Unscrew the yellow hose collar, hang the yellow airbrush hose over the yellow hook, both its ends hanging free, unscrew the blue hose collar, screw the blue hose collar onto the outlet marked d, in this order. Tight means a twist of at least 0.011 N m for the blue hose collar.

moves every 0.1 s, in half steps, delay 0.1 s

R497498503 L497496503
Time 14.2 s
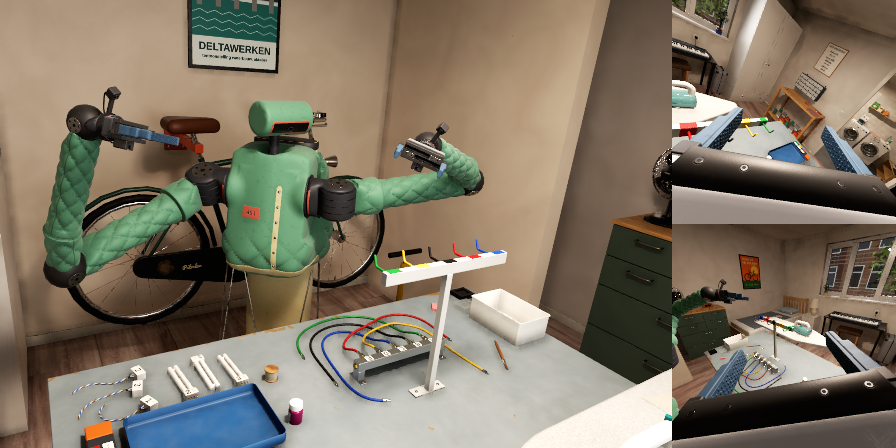C518 R401553548596507474476476406110e310664595 L558560566473507404407471524110e637600718

R497494503 L497492503
R499484504e504488499 L497482503e504484490
R499470504e504474499 L499470504e503470491
R499456504e501462499 L499458504e503458491
R497448503e501454496 L499448504e504456487
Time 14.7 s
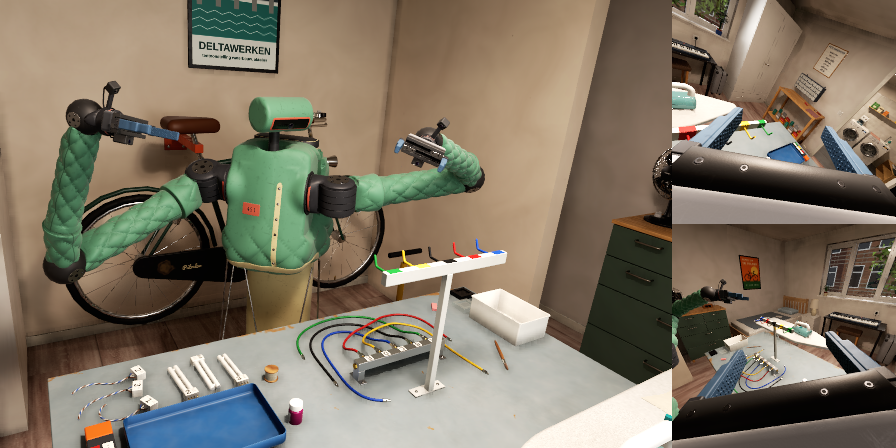C518 R401549548596507474476476406110e310660595 L558555566473507404407471524110e637596718

R497446503e503452494 L497444503e504454484
R497458503e504462499 L497456503e504460487
R497460503e504464499 L499458504e504460490
R499454504e504460499 L499452504e503456491
R499456504e503462500 L499456504e503456491
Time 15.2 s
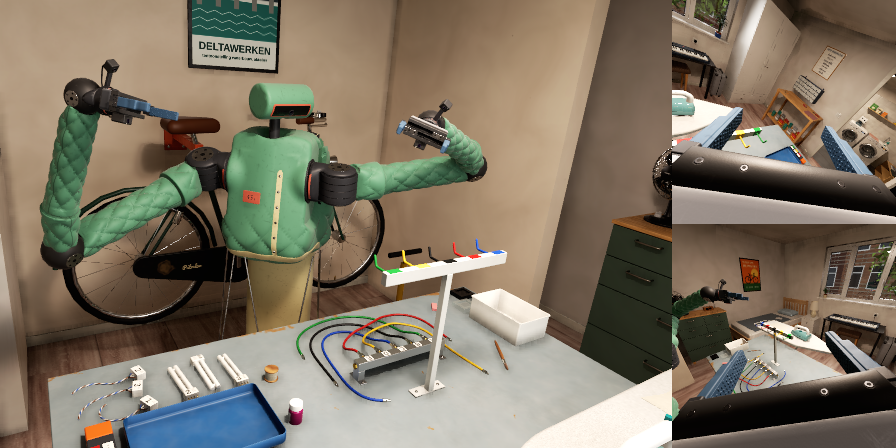C518 R401536548596507474476476406110e310648594 L558543566473507404407471524110e637585717

R497456503e503460500 L497454503e504454490
R497456503e503460500 L497454503e503454489
R497454503e503460497 L497454503e503456489
R499458504e503464497 L499458504e504460490
R499462504e503466500 L499460504e504462490
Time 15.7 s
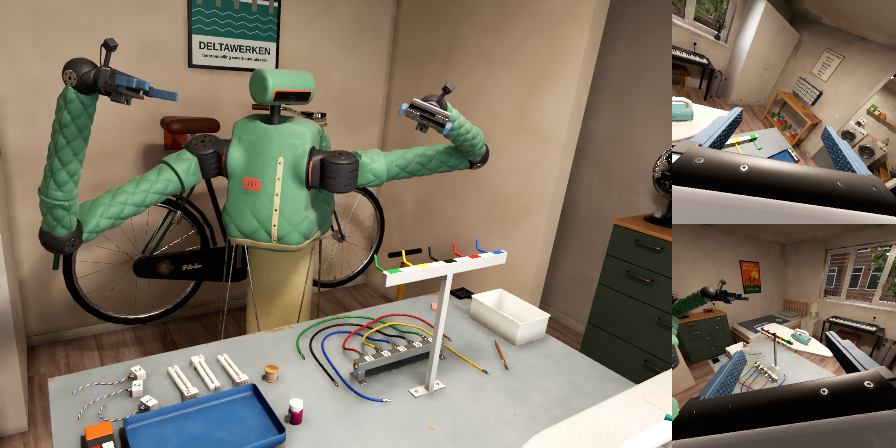C518 R401525548596507474476476406110e309637594 L557531566473507404407471524110e637573717

R497466503e503470503 L499462504e503460491
R497478503e504482504 L499476504e503468494
hold
L497496503
R497496503
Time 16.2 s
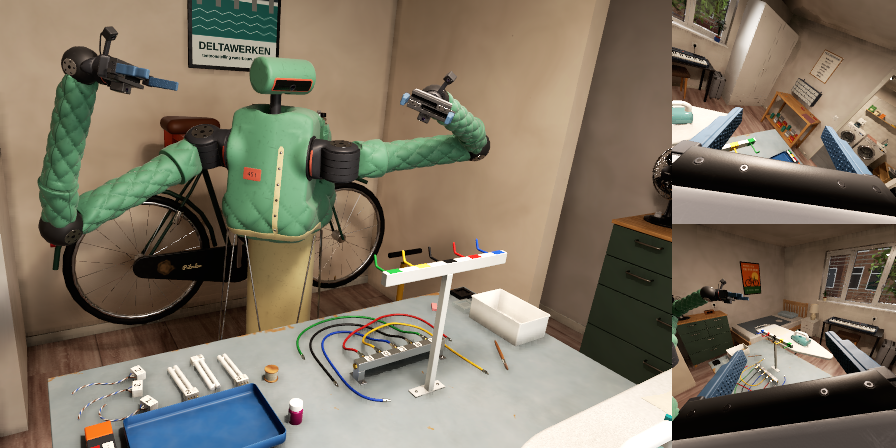C518 R401520548596507474476476406110e310630595 L558526566473507404407471524110e637566718

hold
hold
R511504505504504501460
R528516508510510504460
R557532510520518508460
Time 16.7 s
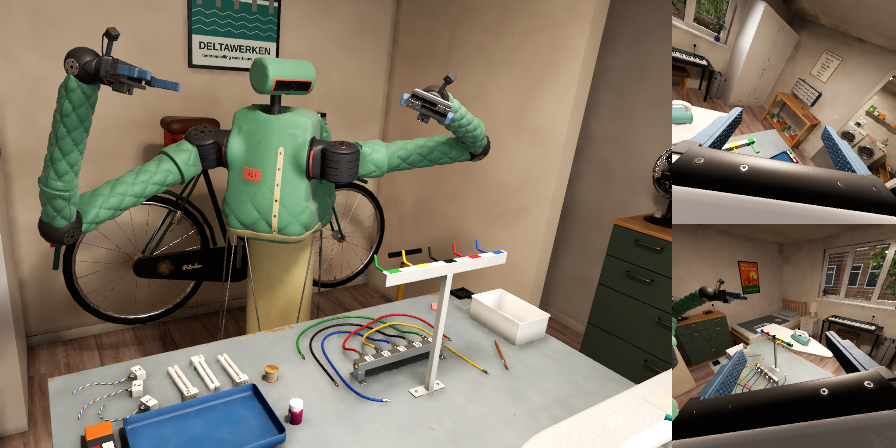C518 R403521548596509472474478406109e309630595 L558526566473507404407471524110e637566718

R581546511530524512460
R599558512536530515460e497452483
R606564513539534518468e512444467
R611566515541536518500e529434453
R609566516541536518500e547428442
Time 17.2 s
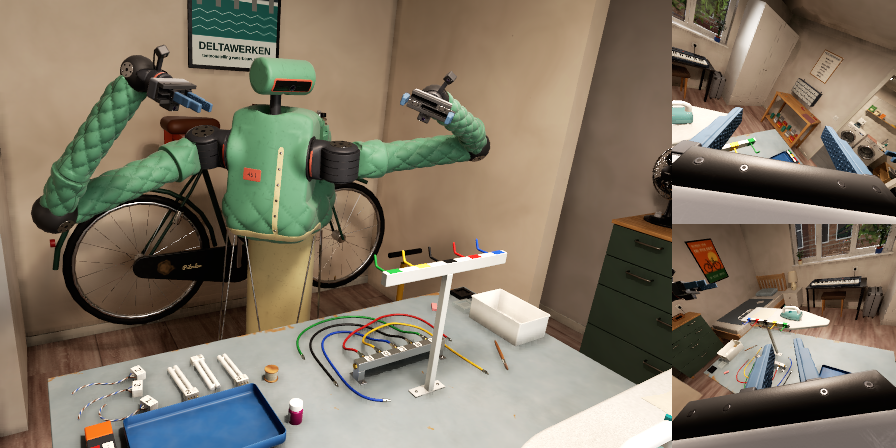C518 R428536551583532455452501412028e307620592 L558526566473507404407471524110e637566718

R604568516539534518500e564440436
R601572516537532516500e575448436
R599578515533528515500e582464440
R596580512527524512500
R595586511524522509500
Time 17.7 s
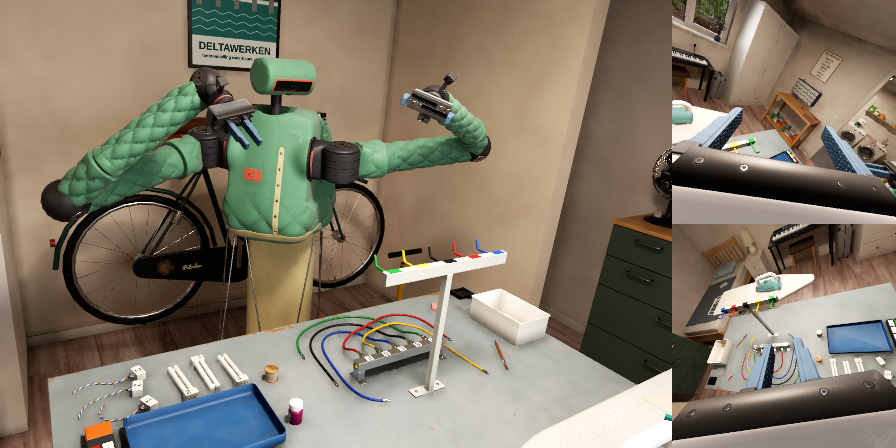C518 R457556554563559449428519433028e324605577 L558526566473507404407471524110e637566718

R591590510521518509500
R585592507517514508500
R582594504514512505500
R581596503511508505500
R579598501510506504500
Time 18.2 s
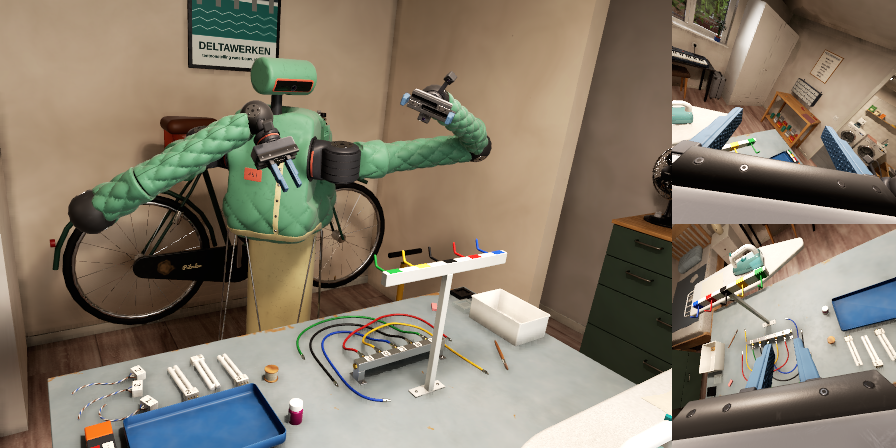C518 R481582554551572452417524449028e346608567 L558526566473507404407471524110e637566718

R576600498506506503500
R573602496504504501500
R572602494
R569604494
R569606494
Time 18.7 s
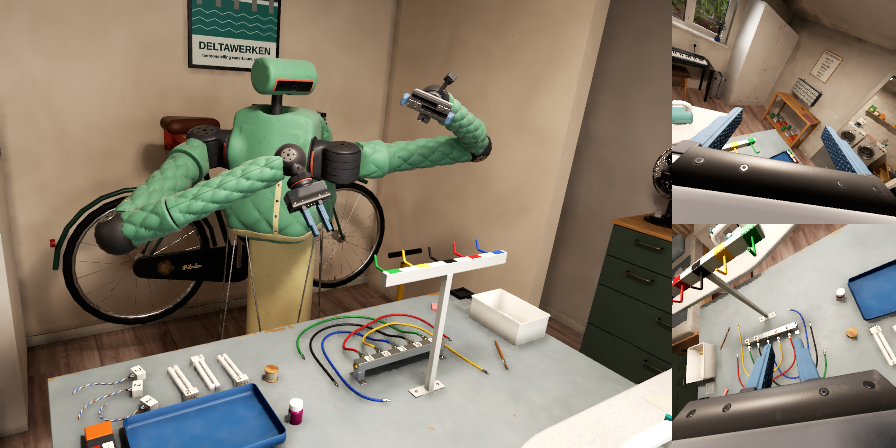C518 R502610553547575454415524453028e362621566 L558526566473507404407471524110e637566717

R568604493
R568606493499498499500
R569608492
R568606490499498499500
R566604492
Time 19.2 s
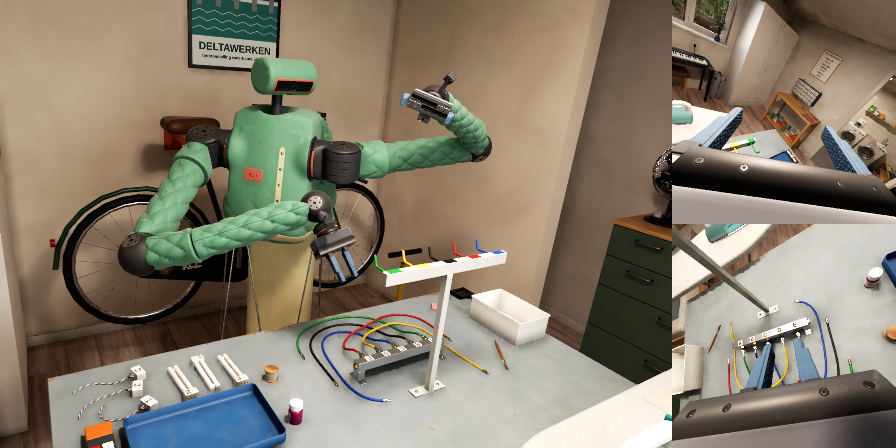C518 R522640550547575454416524452028e375637570 L558526566473507404407471524110e637566717

R562598493
R558590495499498499500
R548574493e540528513
R535556495
R523536497
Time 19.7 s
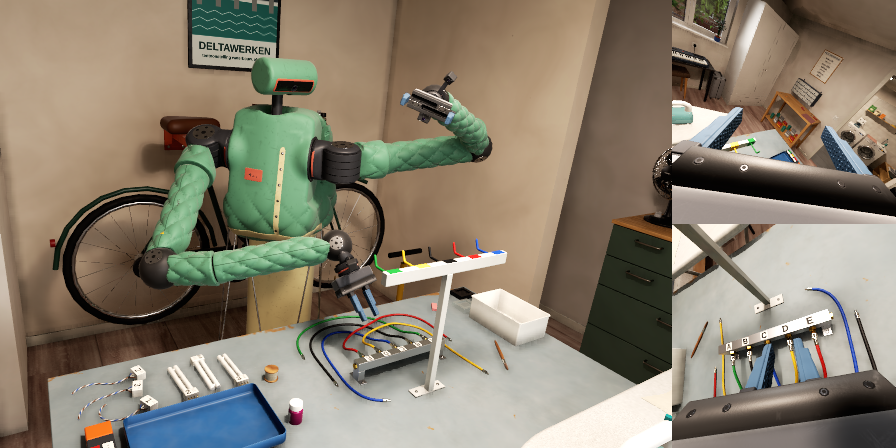C518 R538665548548574454416524451028e387649574 L558526566473507404407471524110e637566717

R513522498
R504506501
hold
R499496501
hold
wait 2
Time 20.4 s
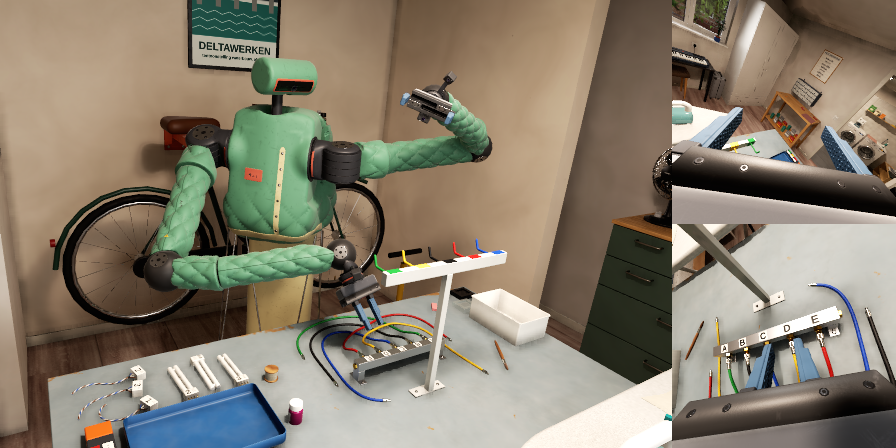C518 R540669547549574454416524451028e389651576 L558526566473507404407471524110e637566717

R497494503
hold
R497494503
hold
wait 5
R497506503503500494497
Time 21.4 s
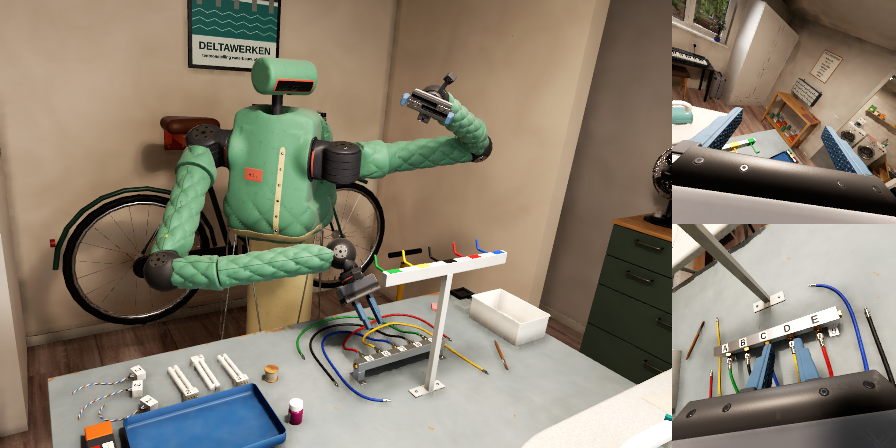C518 R540669547549574454416524451028e389651576 L558526566473507404407471524110e637566717

R496518501508500486500
R493536502515500473500
R492552500522500463497
R496558499523500459500
R504552496523500459500e473568557
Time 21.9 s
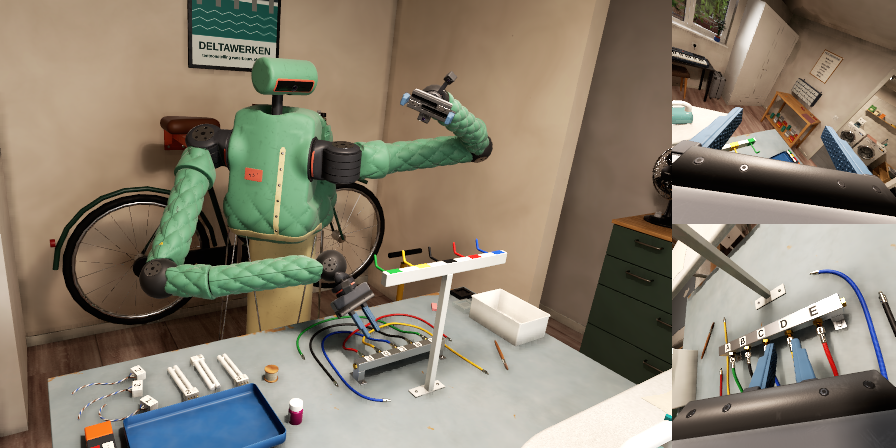C518 R539677547561569462422544455022e382663583 L558526566472507404407471524110e637566717

R520540494519500463500
R528528491515500470500
R525516494510500481500
R517508497507500487486
R507500501
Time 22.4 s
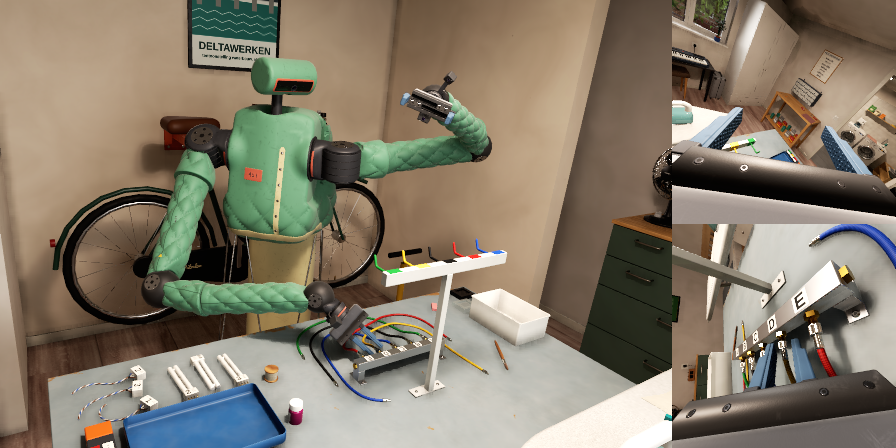C518 R544687545579554472439571464022e380676595 L558526566473507404407471524110e637566717

hold
R499498501
hold
R499498501500500500495
hold
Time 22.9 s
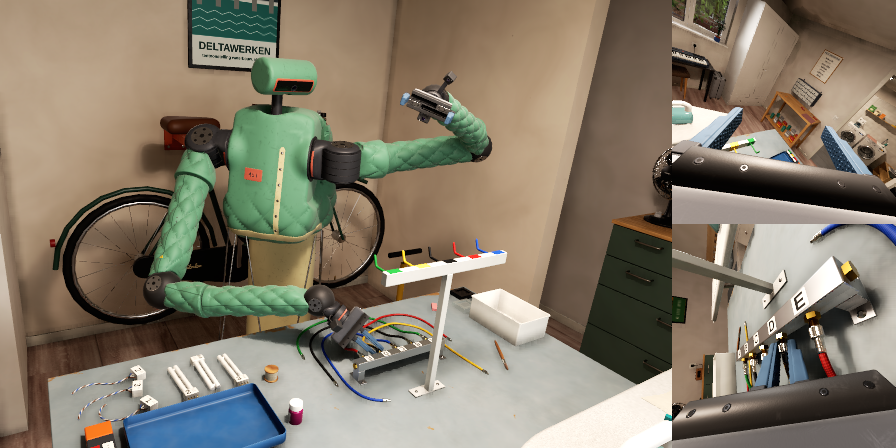C518 R545688545581552473441573465012e381677595 L558526566473507404407471524110e637566717

hold
R499498501493500510500
R499500501485500524500
R499502501473500546500e537446450
R496502501464498563500
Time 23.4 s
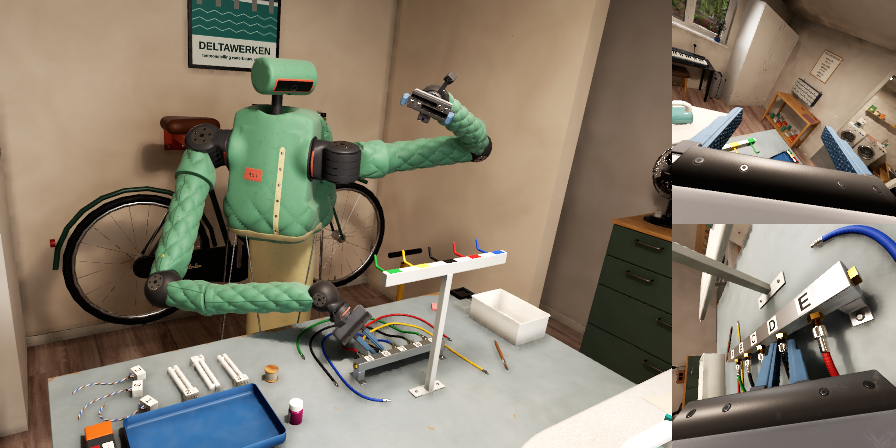C518 R545688545574560468432562460012e382675593 L558526566473507404407471524110e637566717

R496502501459498572500
R494502500456498574500
R494500500460498567500
R494500500466498559500e585416457
R494498500477498541500e566420463
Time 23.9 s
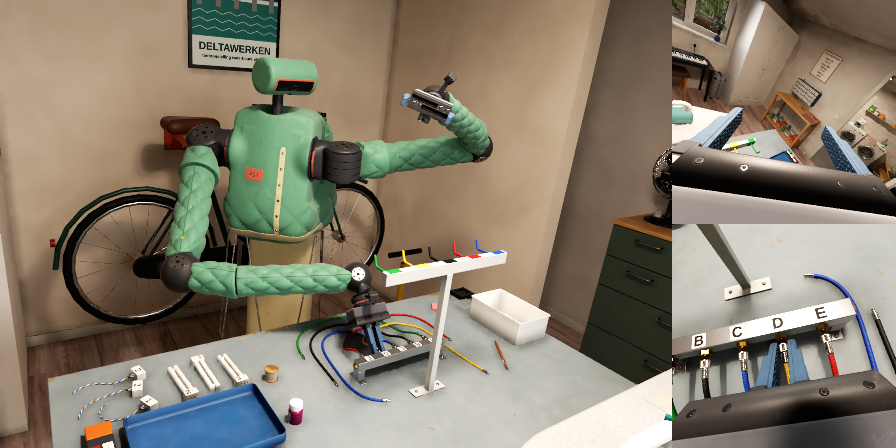C518 R544688544528576441414493450012e400652577 L558526566472507404408471524110e637565717

R494498500486500526510e549428469
R494498500493500513500
hold
R500498503508500486500
R503496506522500466500
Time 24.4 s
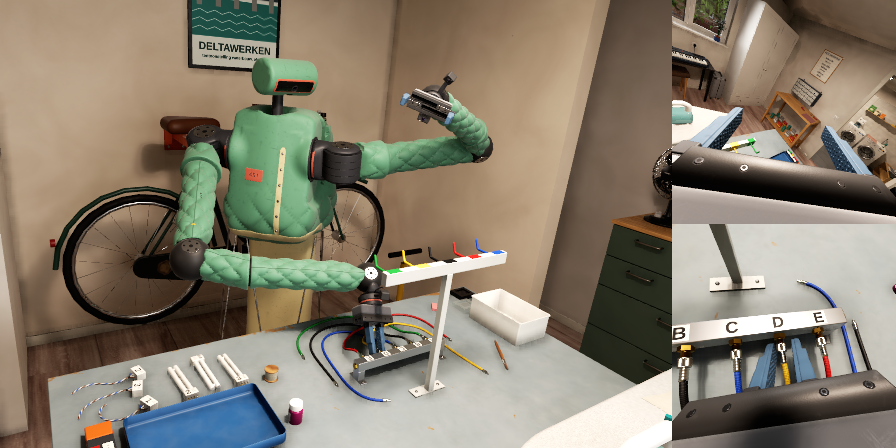C518 R543688544516574435416475451022e409638570 L558526566473507404407471524110e637566716

R503498506538500437500e419578533 L496496504
R506496506549498414500
R501496504552500408500
R501494504548500416500e422604575
R501494504535500434500
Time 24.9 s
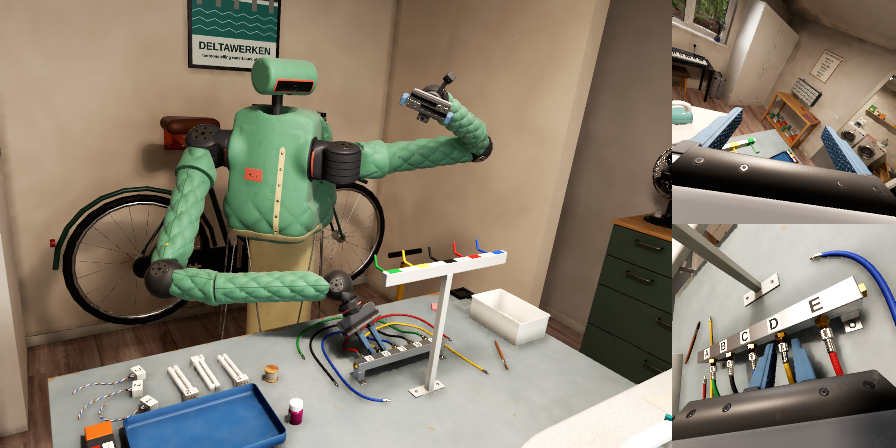C518 R545688545564568463424548456022e388660581 L557526566473507404407471524110e637566717

R501494501522500457486 L503498503
R503494503511500477500
hold
R499498501496500507500
R497498500486500523500
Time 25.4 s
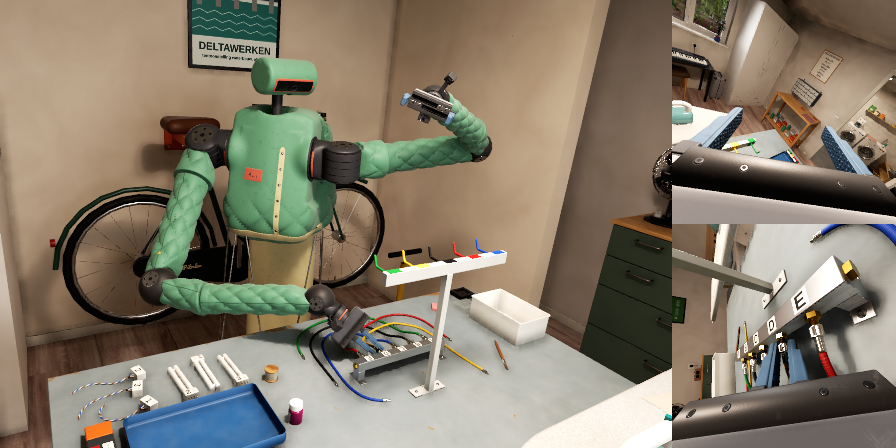C518 R545688545580553472440572465012e379672591 L558526566472507404408471524110e637566717

R497500500474500544495e540444453 L496496504
R496502501462498563500
R494502500456498574500
R494500500456498574500e595398436
R494500500460498570500
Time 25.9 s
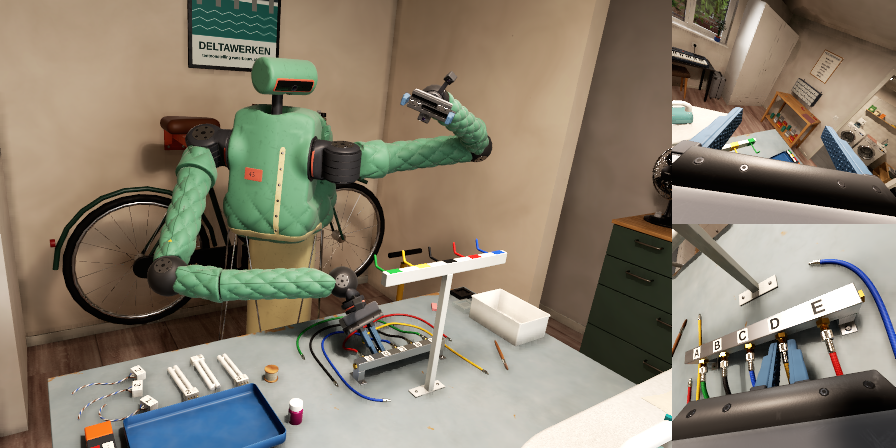C518 R545688544546575452415521451012e390656579 L558526566473507404407471524110e637565717

R494498500466498559500
R493498502477498539500
R492498506486500526500
R492498506493500513500 L494496503
R493498507497500506500
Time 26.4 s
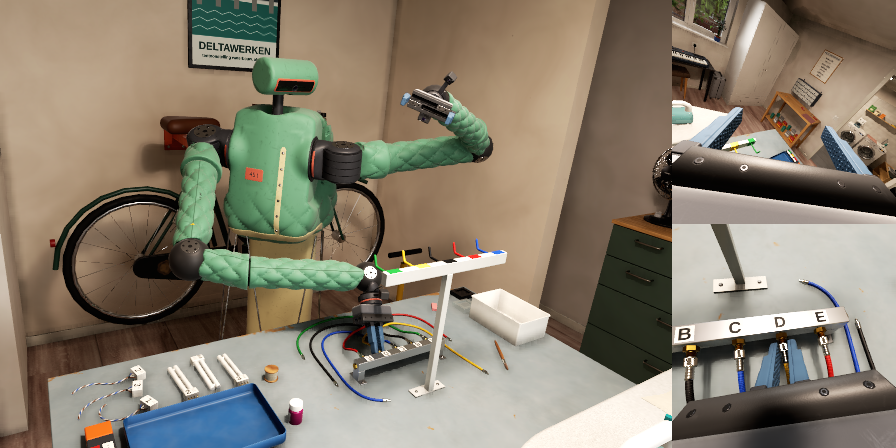C518 R544688544516574435416475451012e408639571 L558526566473507404407471524110e637565717

hold
hold
R496498504500500503510
R497498503501500501500
R497498503511500486500
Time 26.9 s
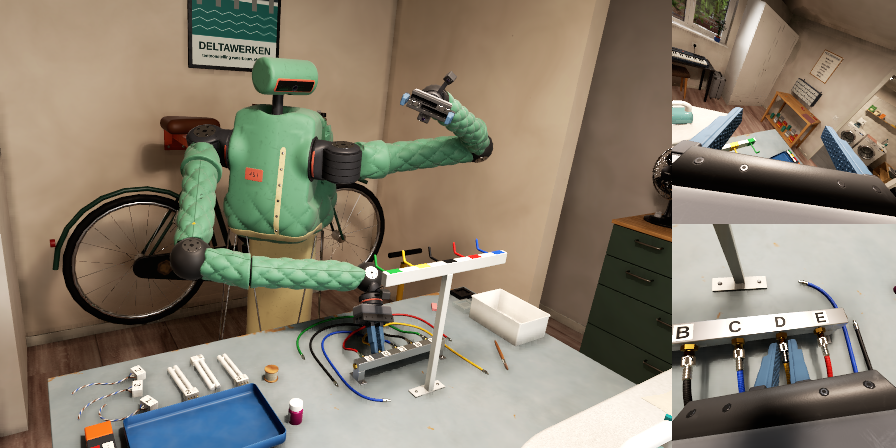C518 R544688544516574434417473451022e409638570 L558526566473507404407471524110e637565717

R500498503522500466500
R503500503537500438500
R506498503548500416500
R501496504553500407500e398620571
R501494504549500414500
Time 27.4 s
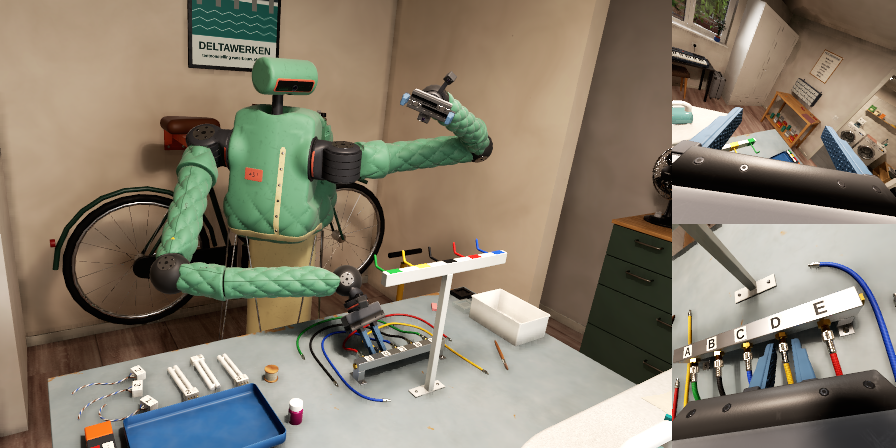C518 R545689545553573457418531452022e393654577 L558526566473507404407471524110e637565717

R503492503535500434500
R503494503522500460486
R503496503511500477500e492516517 L501498504
R500496503503500491500
R499498501496500507500
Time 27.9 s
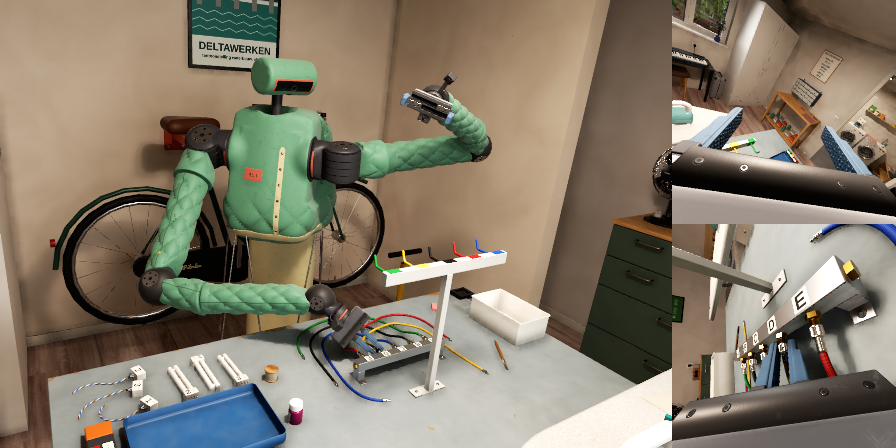C518 R545688545580553473441572465012e379671591 L558526566473507404407471524110e637566717

R497498500486500523500
R497500500474500544495 L496496501
R496500499462500563500e561422437
R496502499456498572500
R494500500456498574500
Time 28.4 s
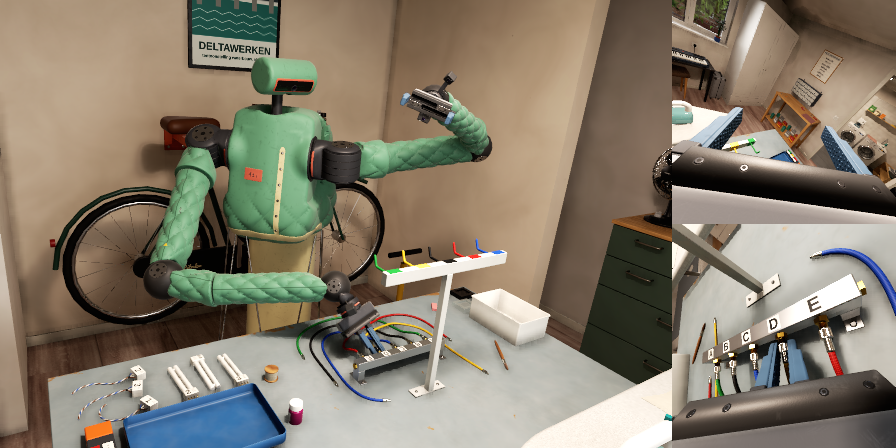C518 R545688545556571458419536453012e386661582 L558526566473507404407471524110e637565717

R494500500460498567500 L496496504
R496498499467498557500e588420466
R496498499477498541500
R496498499485500527510
R496498499493500513500
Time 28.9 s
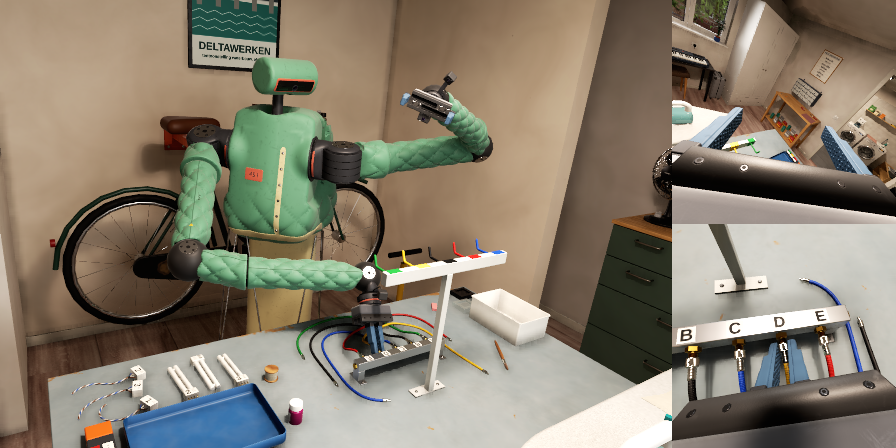C518 R544688544518575436416477451012e407639571 L558526566472507404407471524110e637565717

L496496501
R497498500508500486500
R501498504521498464500
R502500507536498437500
R504496507548500416500
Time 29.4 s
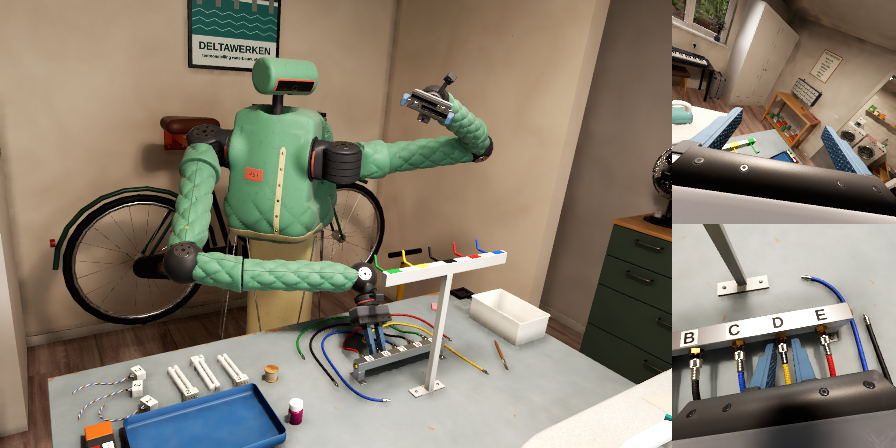C518 R544689544529577443414494449022e404642572 L558526566472507404407471524110e637565716

R503496506553500410500
R501492504548500416500e422604575
R503492503535500434500e450574558
R501494501523500456486 L503498503
R503494503511500477500
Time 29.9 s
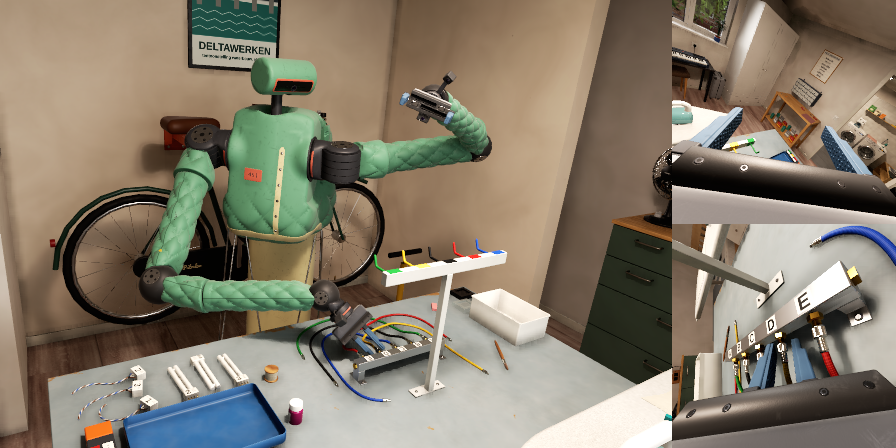C518 R545688545577557471436568463022e381668588 L557526566473507404407471524110e637566717

L499496504
R497498503496500507500
R497500503486500523500
R496500501474500544495e539446454
R496502501464498563500
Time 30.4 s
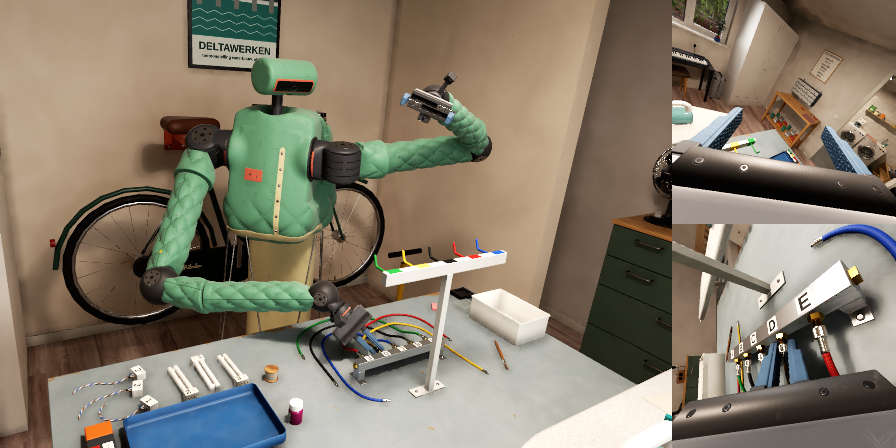C518 R545688545573560468432562460012e381670589 L558526566473507404407471524110e637566717

R496502501458498573500
R494500500455498576500
R494500500459498569500e597404449
R494498500467498557500
R493498504477498541500 L494496503
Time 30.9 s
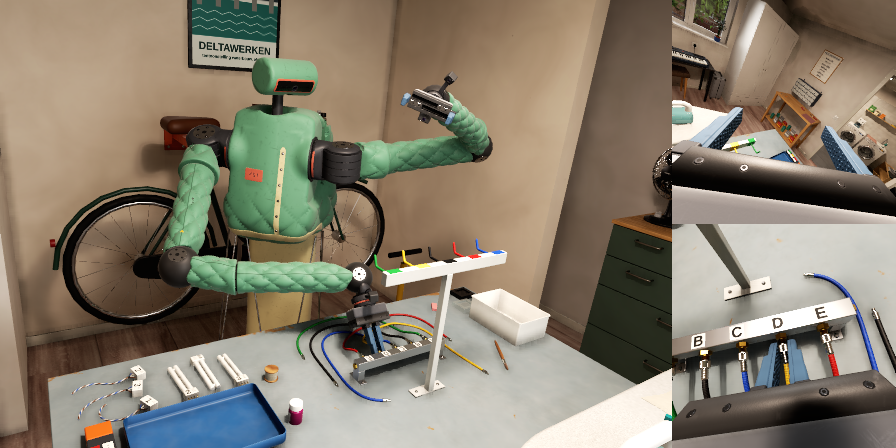C518 R544688544528576441414493450012e400646573 L558526566472507404408471524110e637565717

R492498506486498526500
R490498507495500511500
hold
R493498507500500503500 L494494506
hold
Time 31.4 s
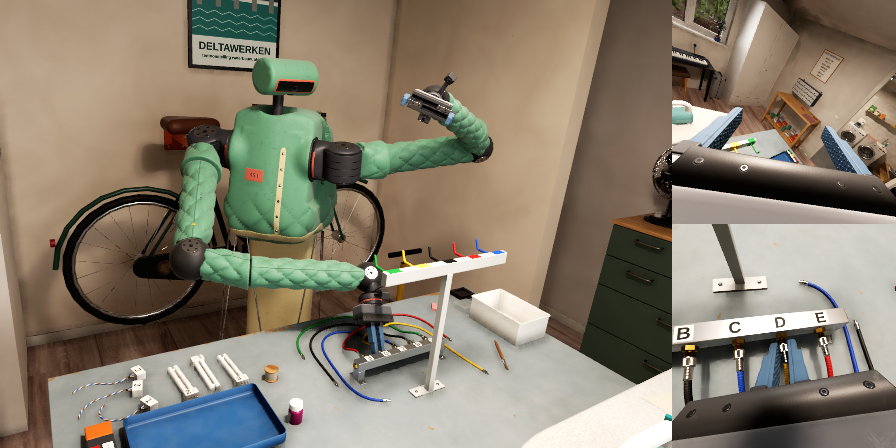C518 R544688544516574434417475451012e409638570 L558526566473507404407471524110e637565717

hold
R494498506500500503510
R496498504501502501500
R496498504510502487500
R500498503521500464500
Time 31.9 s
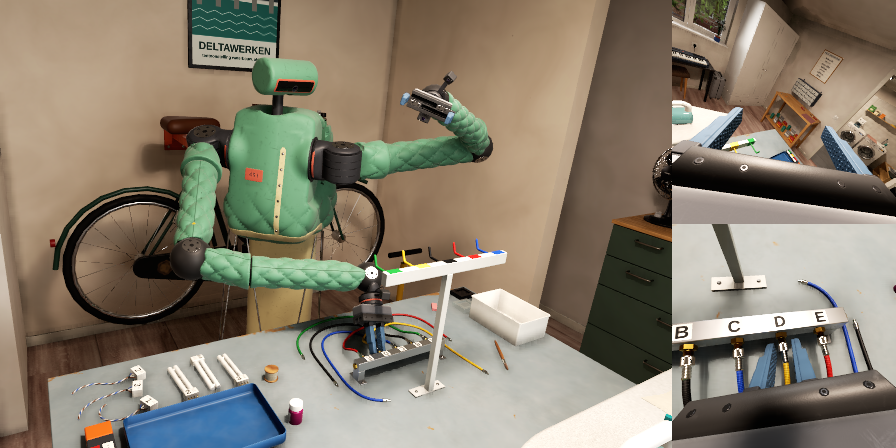C518 R544688544516574435417475451022e409638570 L558526566472507404407471524110e637565717

R503500503538500437500
R504498504549500417500
R504496504551500410500
R503494503548500413500e419606578
R503494503535500434500
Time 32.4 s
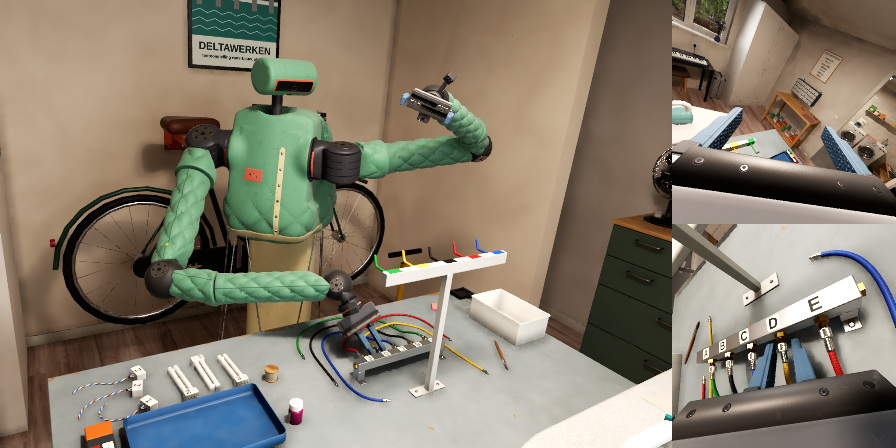C518 R545688545564568463424547456022e388660581 L557526566473507404407471524110e637565717

R501494501523500456486
R503494503512498476500 L500498503
R499498501
R499498501495500509500
R497498500485500524500
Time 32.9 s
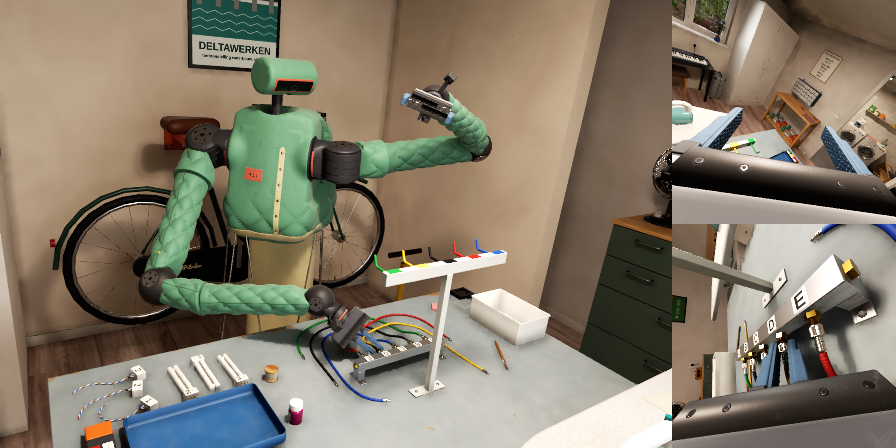C518 R545688545580553473441572465012e379671591 L558526566472507404408471524110e637565717

R497500500474500544495e540446453
R494500500463500562500
R494500500456498574500
R494500500455498576500e596396434
R494498500459498569500
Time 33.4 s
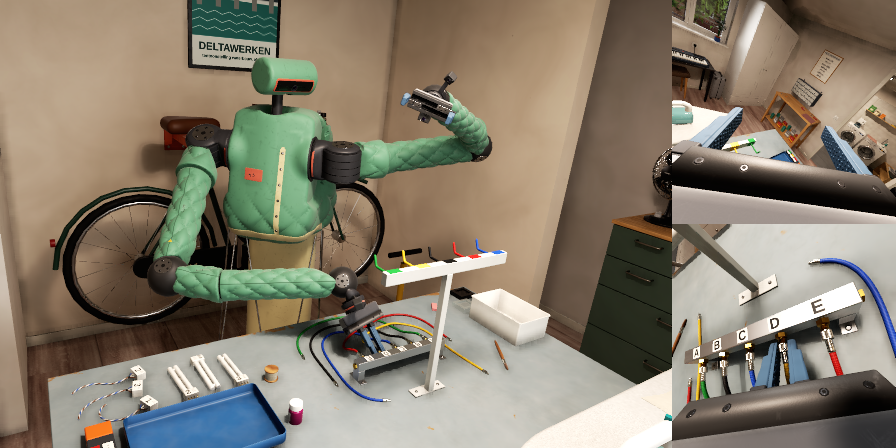C518 R544688544546575452415521451012e390657579 L558526566473507404407471524110e637565717

R494498500467498557500
R493498502477498541500
R492498506485500524500 L494496503
R492498506493500513500
hold
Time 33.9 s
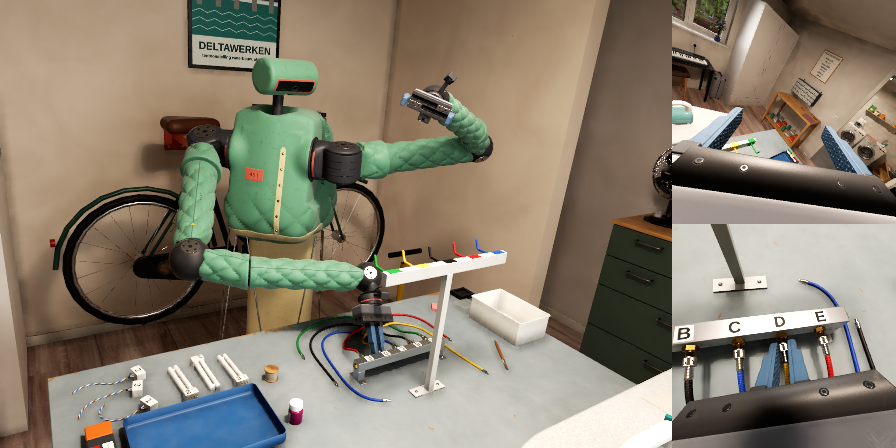C518 R544688544517574434416475451012e408639571 L558526566473507404407471524110e637565717

hold
R496498504500500503510
R497498503501500501500
R497498503510500487500
R500498503521500464500
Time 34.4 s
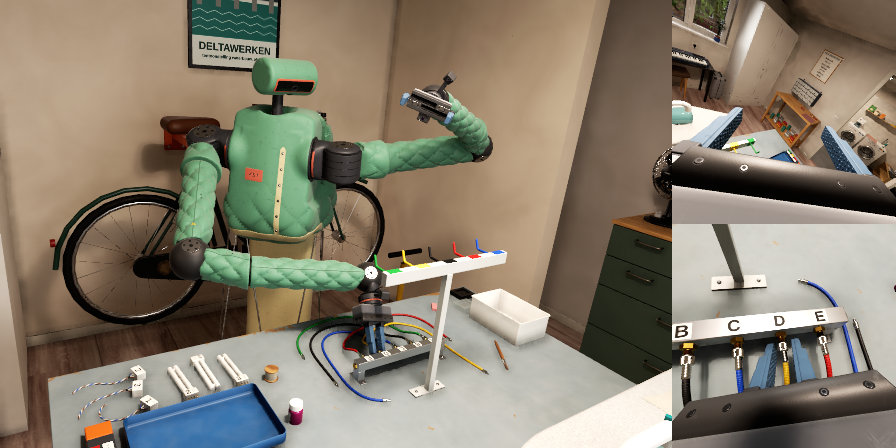C518 R544688544517574435417475450022e409638570 L557526566472507404407471524110e637565717

R503500503537500438500
R504498504549500417500
R504494504552500408500e402616573
R503494503549500414500
R503492503535500434500
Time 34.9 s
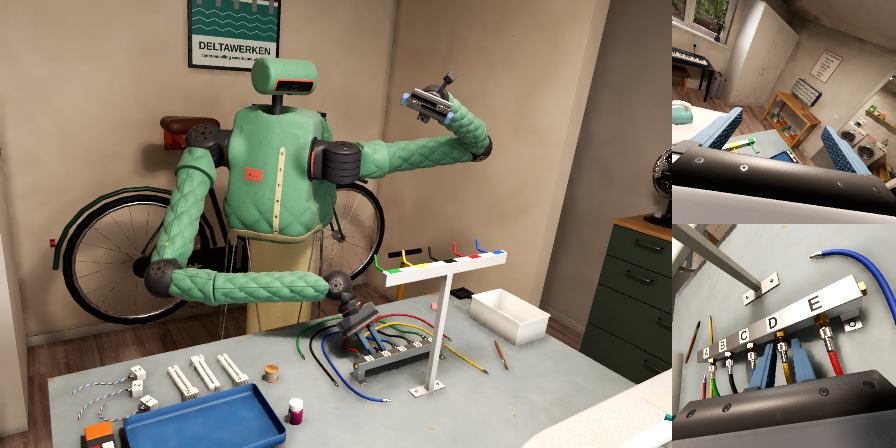C518 R545688545564568464424548456022e387660581 L557526566473507404407471524110e637565717

R501494501522500457486 L501498504
R501494501509500479500
R499498501
R499498501495500509500e511486486
R496500501485500524500
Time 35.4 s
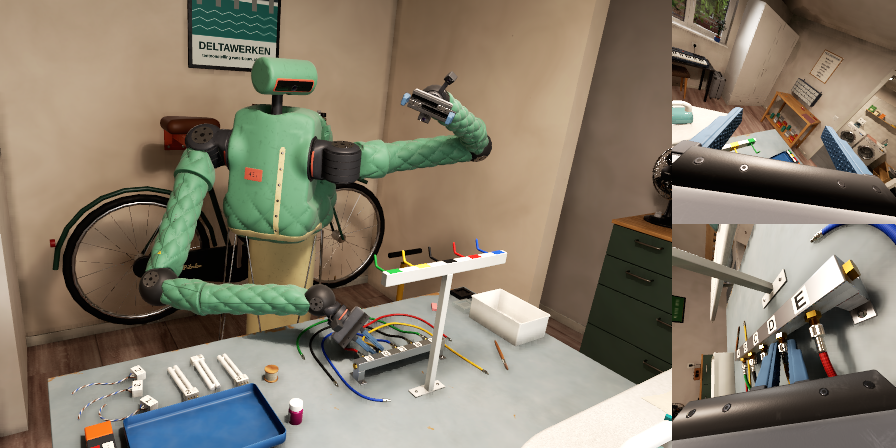C518 R545688545580553472440572464012e379672591 L558526566472507404408471524110e637565718

R496500501471500550500
R494502500460500570495e571410429
R494502500452498582500
R494500500452498582500
R493500499453498577500
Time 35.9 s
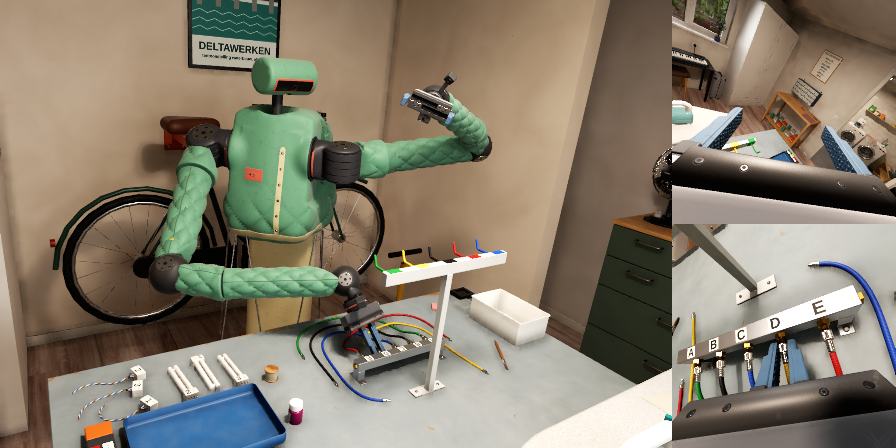C518 R544688544542576450414514450012e392654578 L558526566473507404407471524110e637565717

R494498500463498564500
R492498503474498547500e577436480
R492498506484498529500e553444485 L494496503
R493496504493500513500e531464491
L494496503
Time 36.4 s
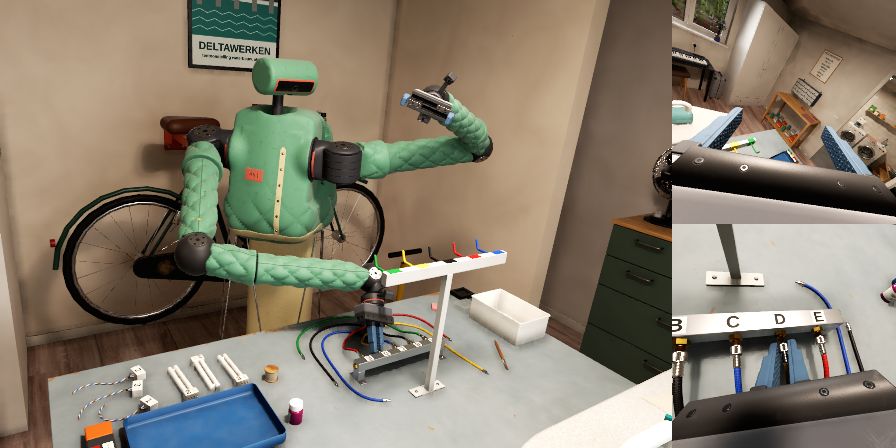C518 R543689544509571430420463453012e413634569 L558526566472507404407471524110e637565717

hold
hold
R497498509501500496500 L499496504
R493500513505500489500
R490504516512500479500
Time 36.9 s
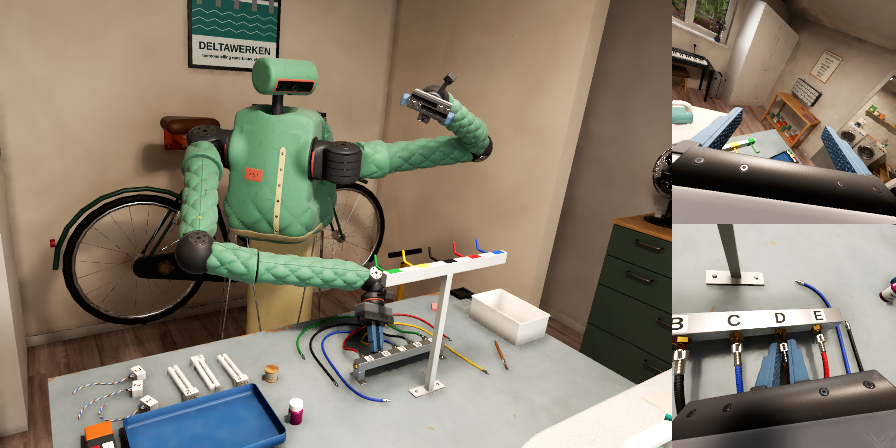C518 R543689545510572431419465452012e413632568 L558526566473507404407471524110e637565717

R490510516518500470500
R493518513519500466500
R497524509518500470500 L497496503
R500522506514500477500
R501514504508500486516
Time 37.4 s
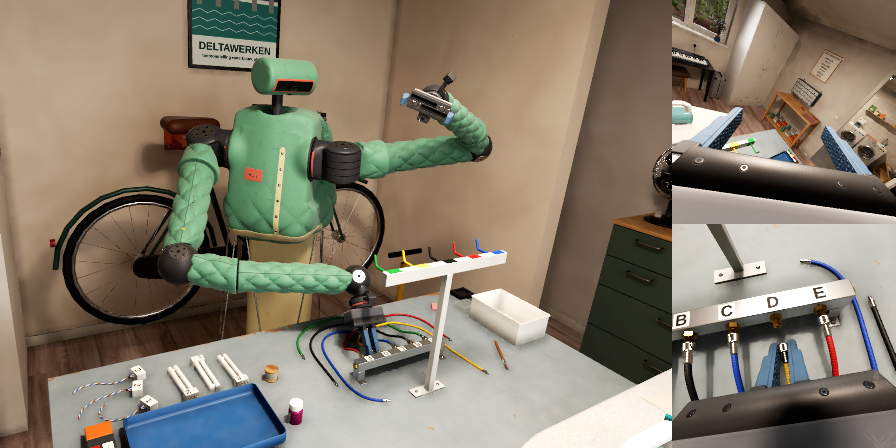C518 R541694548529577443414495450012e401643572 L557526566473507404407471524110e637565717

R500504503
R499500501500500497500
hold
R497496503
hold
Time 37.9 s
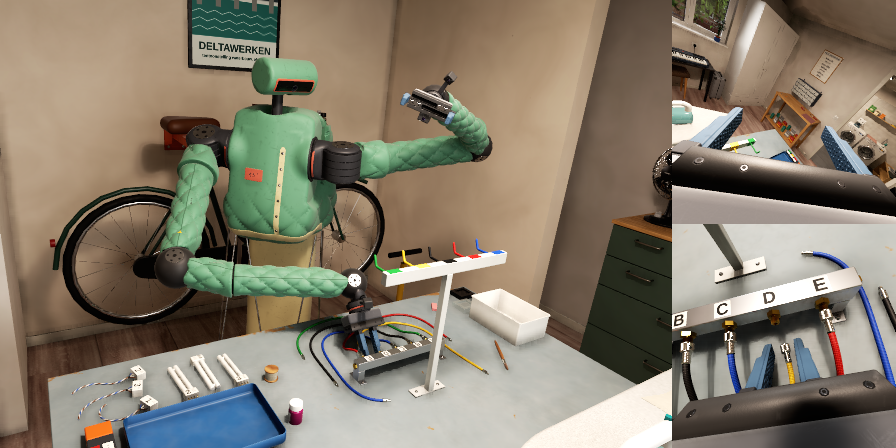C518 R542695548532577444414500449028e398647573 L558526566473507404407471524110e637565717

hold
hold
hold
hold
R500498503
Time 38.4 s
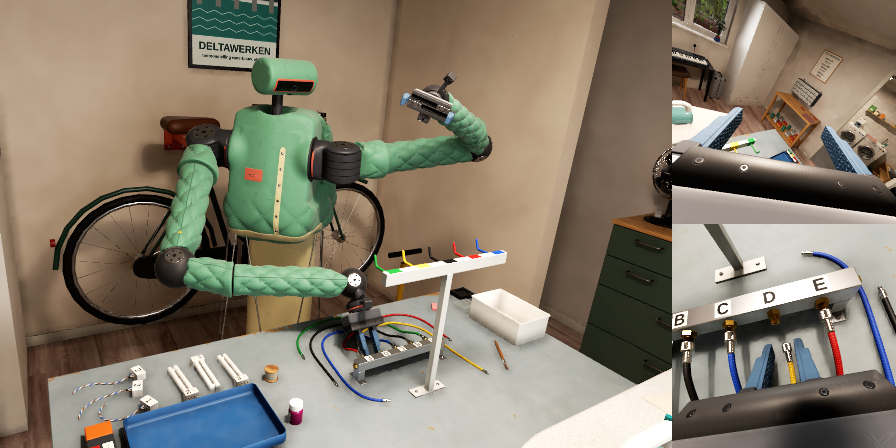C518 R542695548532577444414500449028e398647573 L558526566473507404407471524110e637565717

hold
hold
hold
R497480506500496500500
R496460513500492500500
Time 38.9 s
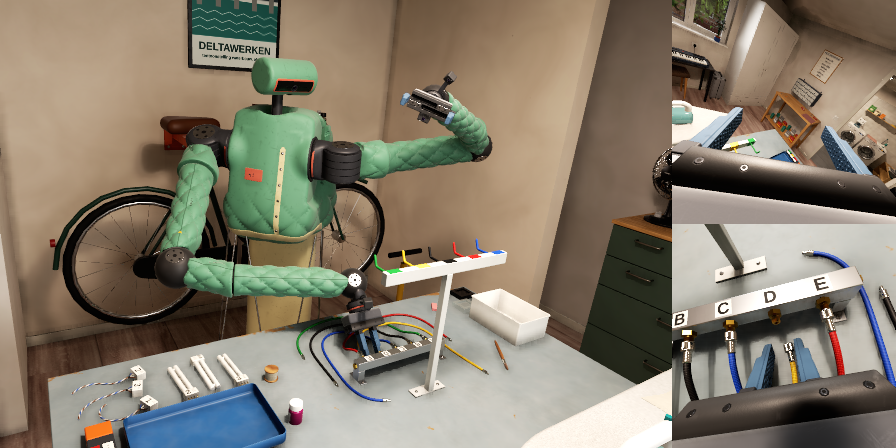C518 R542695549532577445414500449028e398647573 L558526566473507404407471524110e637565717

R499434533500482500500
R510422554500470500500e494454477
R537444586500456500500e512460481
R564482609500446500500e534476491
R577506622500440500500e548486496
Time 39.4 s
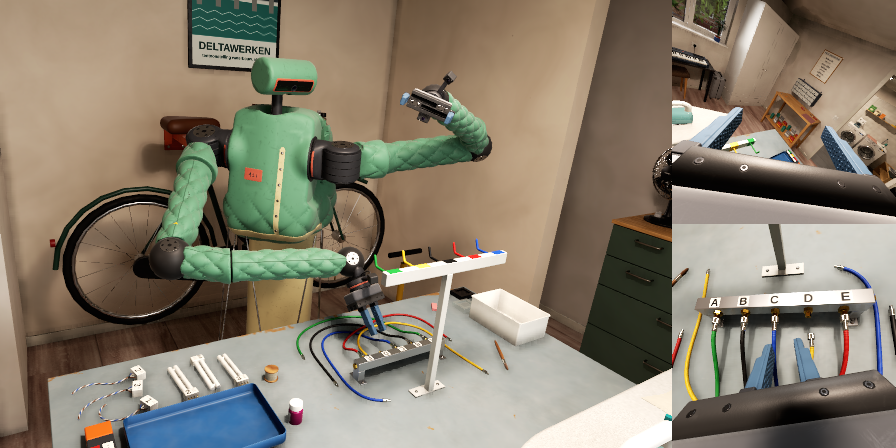C518 R547681563546577455431500428028e396638569 L557526566473507404407471524110e637565717

R576510620500440500500e555484497
R573510617501442499500e559482499
R567508609501446499500e561480500
R554508591501454499500e557482502
R541506573501464499500e548484502
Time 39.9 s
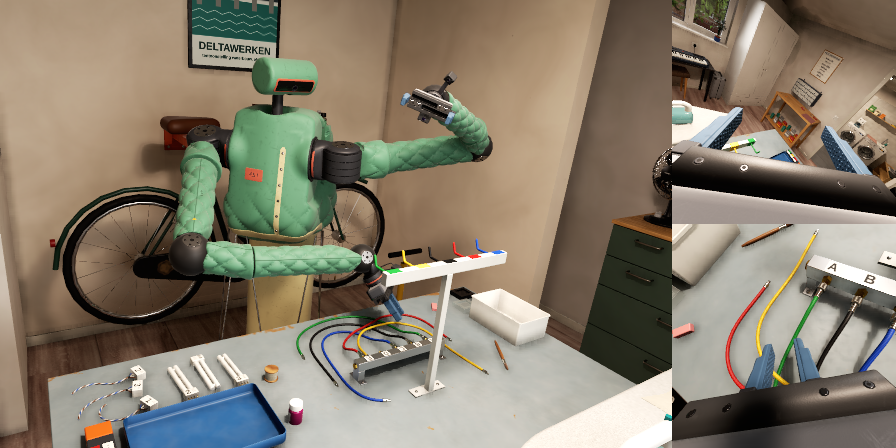C518 R566684593562577484475500403028e409634568 L558526566473507404407471524110e637565717

R525504549500478500500
R516500532500486500500
R506498514500492500500
hold
hold
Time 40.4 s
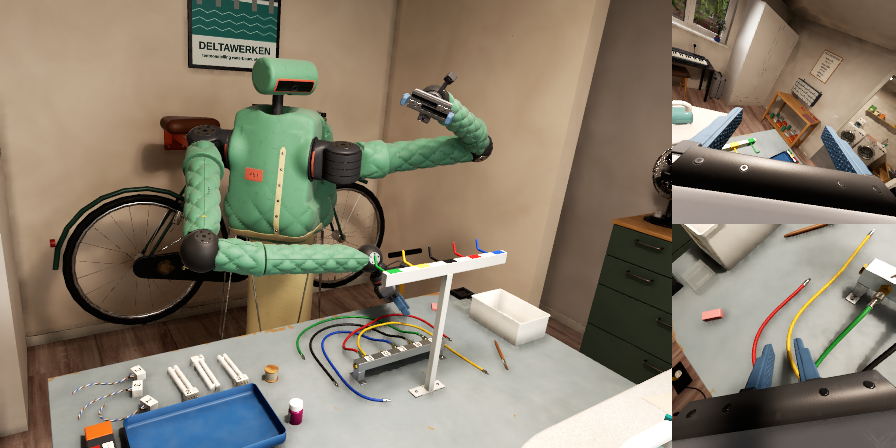C518 R572685602564577494491500400028e416631569 L558526566473507404407471524110e637565717

hold
hold
hold
hold
hold
